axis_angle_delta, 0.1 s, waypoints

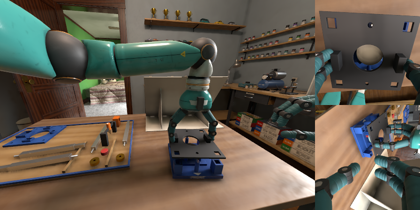R 515 -187 159, 3 81 -59, 2 59 81, 22, tips 0 -20 146, 12 19 146, -12 19 146. L 504 26 94, -1 1 -100, 32 -95 -1, 107, tips 0 63 146, 12 -60 147, -12 -60 147. Base. Head 19 17. Camera 196 31 285, 90 32 -30, 33 -94 0

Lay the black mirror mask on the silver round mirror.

right position: 0.0 0.0 0.0; gripper: 2.2; thumb: 0.0 0.0 -0.1; index: 0.0 0.0 0.0; middle: 0.0 0.0 0.0
left position: 0.0 -0.6 -0.1; rotation: -0.50 -0.20 0.84 0.3; gripper: 9.2; thumb: 0.0 -1.7 0.2; index: 0.0 1.2 0.2; middle: 0.0 1.5 0.2
base: 0.0 0.0 0.0
head: -0.5 0.1
